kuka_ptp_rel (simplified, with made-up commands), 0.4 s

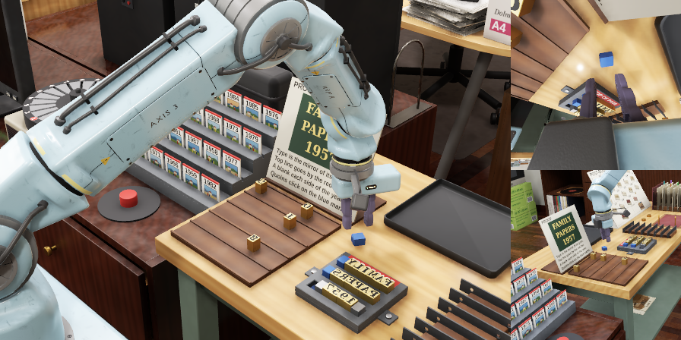R joints 20 55 20 89 -45 51 -57, 624 -98 47, -4 -8 -100, 86 -52 1, 26. Torso joints 504. Base. Camera -194 -706 769, 60 61 -53, 71 -70 -1

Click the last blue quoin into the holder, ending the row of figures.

PTP_REL {A1 1.75, A2 1.12, A3 1.72, A4 -0.90, A5 2.33, A6 -2.30, A7 0.62}
